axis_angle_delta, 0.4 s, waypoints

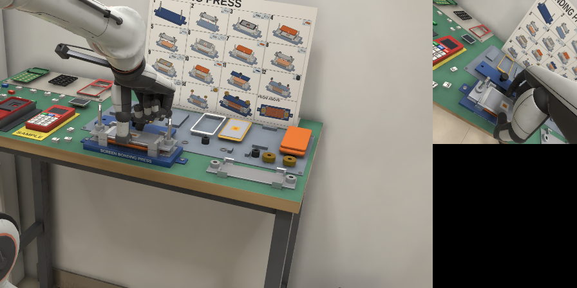R 553 -8 31, -1 -1 -100, 100 4 -1, 26, tips 22 34 156, 23 101 159, 9 62 99, -14 59 87, -30 57 78. Base. Camera -388 -464 523, 87 25 -43, 32 -94 9

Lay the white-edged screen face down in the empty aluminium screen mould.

position: 0.0 0.0 -0.1; rotation: 0.29 -0.96 0.04 0.5; gripper: 3.5; thumb: 0.0 -0.7 0.5; index: -0.1 0.4 0.5; middle: 0.0 0.0 0.7; ring: 0.0 -0.2 0.6; little: 0.0 0.0 0.4
base: 0.0 0.0 0.0
